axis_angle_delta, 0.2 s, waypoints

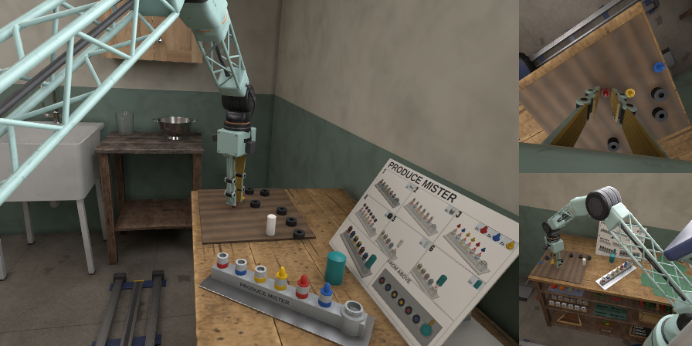R 871 422 907, 0 0 -100, 96 27 0, 28. Base. Camera 114 -346 1374, 71 62 -33, 67 -74 6

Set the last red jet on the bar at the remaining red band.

position: 0.0 0.0 0.0; rotation: 0.42 -0.91 0.04 0.1; gripper: 0.9
base: 0.0 0.0 0.0
